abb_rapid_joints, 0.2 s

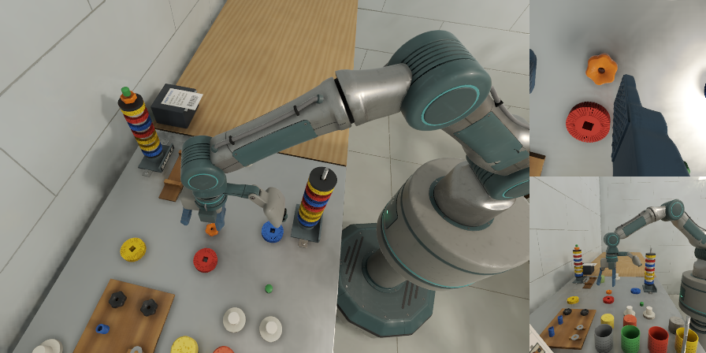R joints -33 47 72 0 60 -75, 594 368 61, 0 0 -100, -95 -31 0, 68. Torso joints 89. Camera 384 591 714, 21 -51 -83, -90 -44 4
MoveAbsJ [-33.2,47.1,72.4,-0.2,60.4,-75.1], vmax, fine, tool0;
g_MoveTo 67.6;
Set_torso [89.3];

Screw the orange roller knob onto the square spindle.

MoveAbsJ [-33.1,48.8,73.5,-0.2,57.5,-74.7], vmax, fine, tool0;
g_MoveTo 46.5;
